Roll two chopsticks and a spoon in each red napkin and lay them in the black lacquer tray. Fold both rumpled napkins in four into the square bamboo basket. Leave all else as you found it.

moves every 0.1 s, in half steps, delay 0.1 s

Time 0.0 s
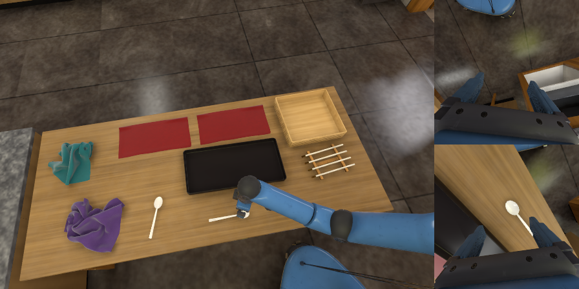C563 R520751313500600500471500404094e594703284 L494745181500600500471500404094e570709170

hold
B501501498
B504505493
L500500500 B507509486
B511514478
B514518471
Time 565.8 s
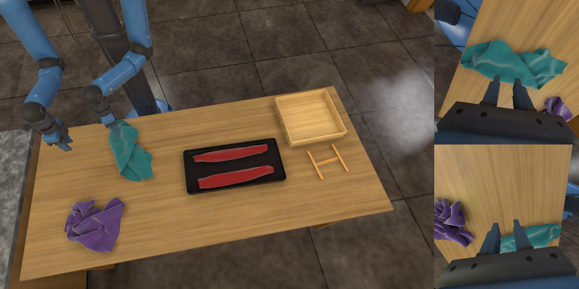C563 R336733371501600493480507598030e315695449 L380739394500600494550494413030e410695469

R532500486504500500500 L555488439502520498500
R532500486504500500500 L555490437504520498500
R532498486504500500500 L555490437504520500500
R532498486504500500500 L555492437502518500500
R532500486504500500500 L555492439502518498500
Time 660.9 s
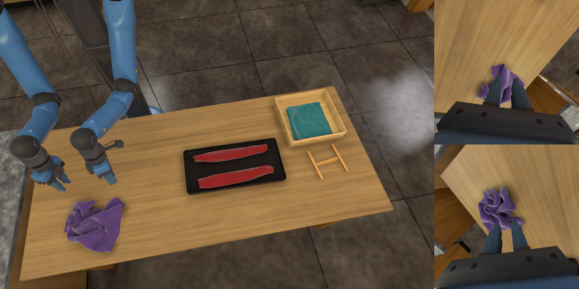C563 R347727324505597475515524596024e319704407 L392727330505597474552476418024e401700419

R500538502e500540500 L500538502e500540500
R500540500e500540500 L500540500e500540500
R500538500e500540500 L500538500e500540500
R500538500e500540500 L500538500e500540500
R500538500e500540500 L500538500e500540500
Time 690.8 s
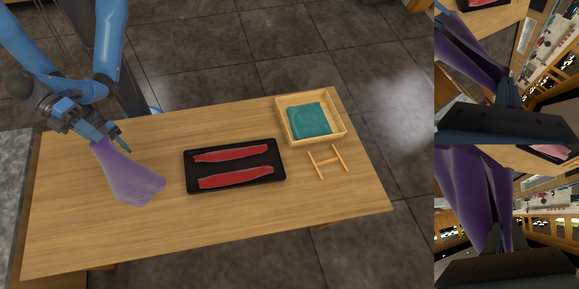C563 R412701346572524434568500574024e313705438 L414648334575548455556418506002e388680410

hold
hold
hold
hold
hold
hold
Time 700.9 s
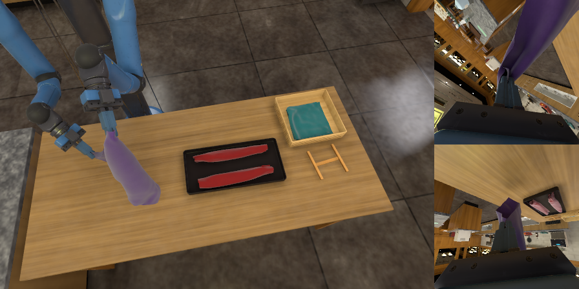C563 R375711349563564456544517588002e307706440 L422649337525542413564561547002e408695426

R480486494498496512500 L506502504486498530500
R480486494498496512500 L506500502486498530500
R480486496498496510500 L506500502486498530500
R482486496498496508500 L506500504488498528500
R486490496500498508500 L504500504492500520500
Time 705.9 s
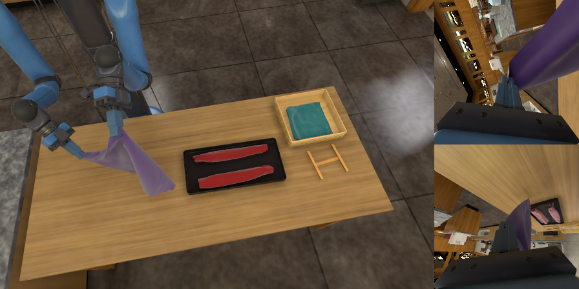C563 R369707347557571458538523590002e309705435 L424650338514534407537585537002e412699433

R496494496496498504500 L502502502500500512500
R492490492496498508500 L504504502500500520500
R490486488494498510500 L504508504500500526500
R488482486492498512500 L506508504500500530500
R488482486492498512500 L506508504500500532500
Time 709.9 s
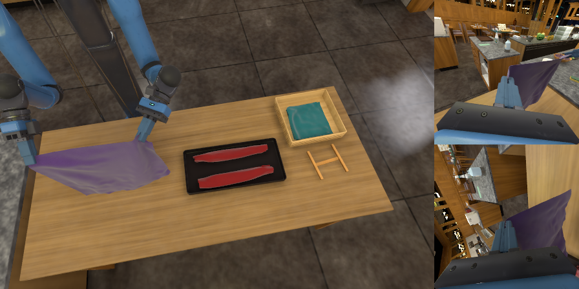C563 R353670325516559421488581558002e321698414 L433670345461525411410508542002e422704450

hold
hold
hold
hold
hold
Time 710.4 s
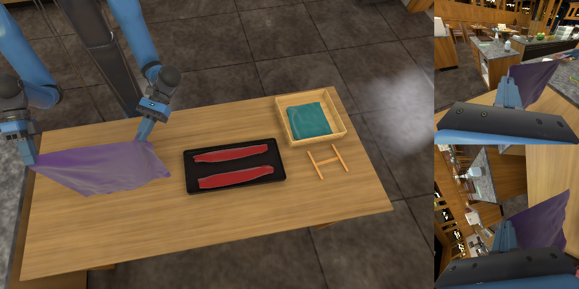C563 R353670325516559421488581558002e321698414 L433670345461525411410508542002e422703450

hold
hold
hold
hold
hold
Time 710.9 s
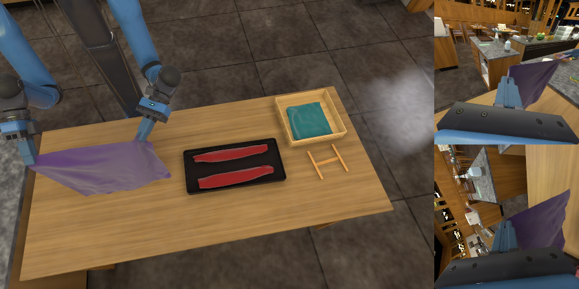C563 R353670325516559421488581558002e321698414 L433670345461525411410508542002e422703450

hold
hold
hold
hold
R498500498 L498500496
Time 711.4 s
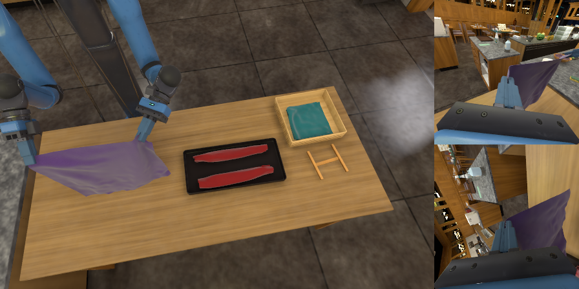C563 R353670325516559421488581558002e321698414 L433670345461525411410508542002e422704450

R496502494 L498502492500500498500
R494506488498500500500 L498504488
R490508482 L496508482500502498500
R488508478 L496508480500502498500
R490508478 L496508478500502498500
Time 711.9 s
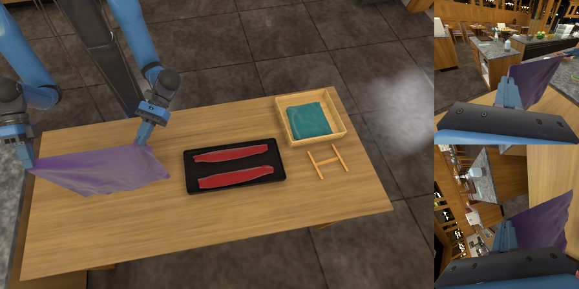C563 R352671321516559421488581558002e320698414 L432671341461526412410510543002e422703448

R490508478 L496508478500502498500
R488508478498500500500 L496510478500502498500
R488508478 L498508480500500496500
R488510478 L498508480500500496500
R488508478 L496508480
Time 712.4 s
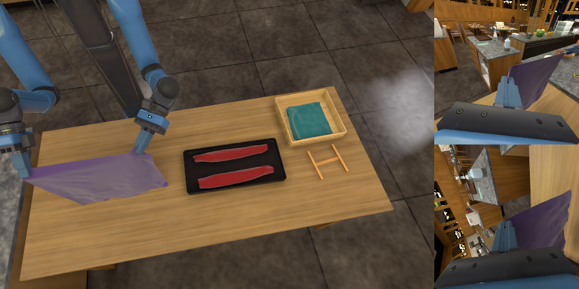C563 R349674315516558420488581557002e318698412 L431674335460527413411513545002e423702445

R488508478 L498508478500502498500
R488508480 L500508480
R488508480498500500500 L500508482500500498500
R490506486 L500506486
R492504492 L502502492
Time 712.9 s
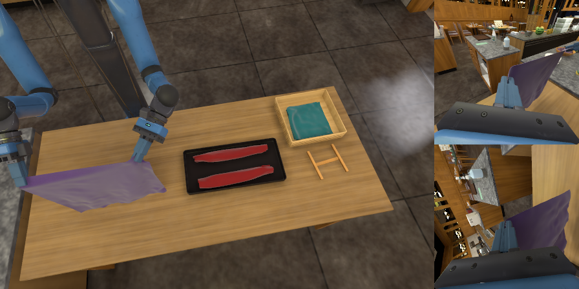C563 R347676309517558420488582557002e317698411 L430676329459528413413514546002e423701441

R494500496
hold
L504498502500498500500
hold
hold
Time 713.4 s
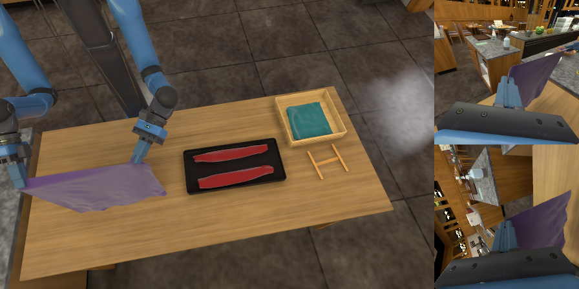C563 R347676309517558420488582556002e317697410 L429676328459528413413514546002e423701441

hold
R494506508500502502500 L504506508
R492512516 L502512516502500500500
R490520526 L500520528
R490528536502502500500 L498526538502502500500
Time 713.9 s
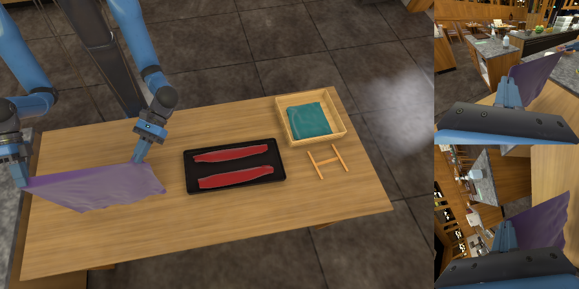C563 R346678311517558420488582557002e317698412 L429678330458529414413514547002e423701442

R488532544506502502500 L496530546502504498500
R488530548506500502500 L496530548504504496500
R487528550506500502500 L495528550504504496500
R487528550508500502500 L493528552504506496500
R485528550508500502500 L493528552506508496500
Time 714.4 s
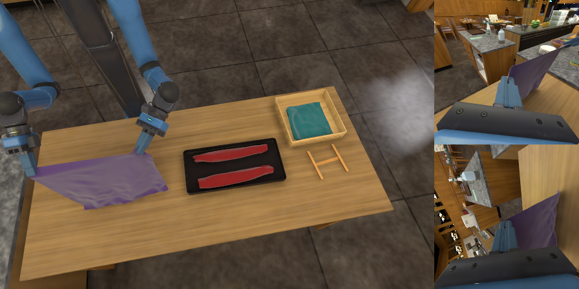C563 R343687324516562424487578561002e312703425 L426687344455533417416515552002e418705454

R487528550506502502500 L493528552506508494500
R487528550506502502500 L493526552506508492500
R487530550506500502500 L493528552506510492500
R487530550504500502500 L493528550506510492500
R487530550504500502500 L493528550506510492500
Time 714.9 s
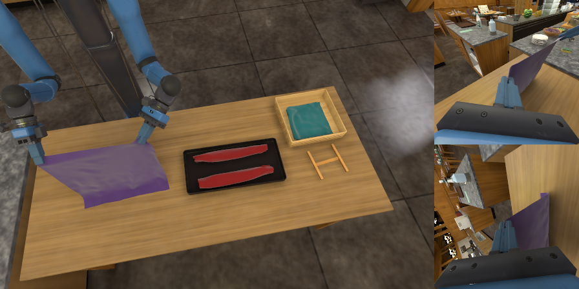C563 R341695338515566427487575565002e308706438 L424695357450541424422518561002e414706462

R487530550506500502500 L493530550506510492500
R487528550506502502500 L493530550506508492500
R488530548506502502500 L493530550506508492500
R490534546506500502500 L493532550508508490500
R490536546506500502500 L492534548510506490500
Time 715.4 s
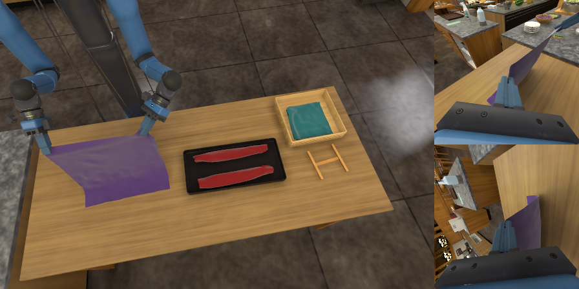C563 R338703349514570430486572568002e303706449 L422703369447548430429520567002e410706469

R488536546508500502500 L492536546512504488500
R488538546510500502500 L490538546512504488500
R490538546510500502500 L492538544512504488500
R492538544508500502500 L492538544514504488500
R492538544508500502500 L492538546514502488500
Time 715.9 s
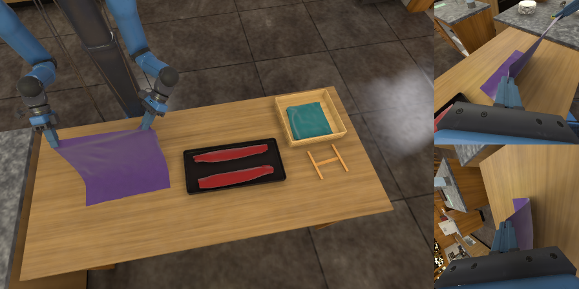C563 R336713361514575435485566573002e297705462 L419713381450560438434519572002e404706477

R490538546510500504500 L490538544512502488500
R490538544510500502500 L490538542512502488500
R492540542510500502500 L492540542516500490500
R492542540510500502500 L492542540516498492500
R492544538512500502500 L492542538516498492500
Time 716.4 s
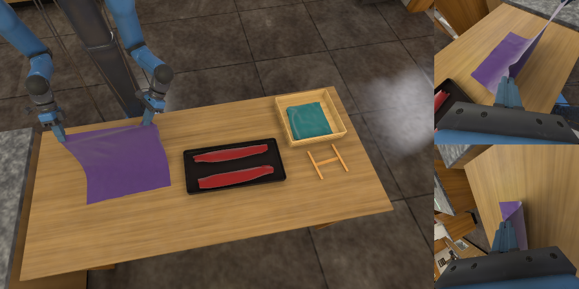C563 R333724373512580442484559579002e290702473 L416724393456573447436516575002e398704485

R494544538512500502500 L492542538518496490500
R494544538512500502500 L492542538518496490500
R492544540512500502500 L492544538516496492500
R492544540514500504500 L492544538518494494500
R492542538514500504500 L492542538518494492500
